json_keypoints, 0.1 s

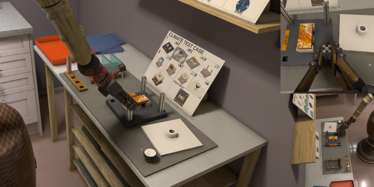R 623 111 119, 65 2 -76, 3 -100 0, 18. Camera 86 -856 836, 44 73 -52, 88 -48 7
{"arm": {"points": [544.4, 109.0, 210.1, 622.3, 130.0, 119.4, 623.4, 92.2, 119.4]}}

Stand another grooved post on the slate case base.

{"arm": {"points": [544.5, 109.3, 206.4, 622.6, 126.0, 115.7, 623.4, 96.9, 115.8]}}
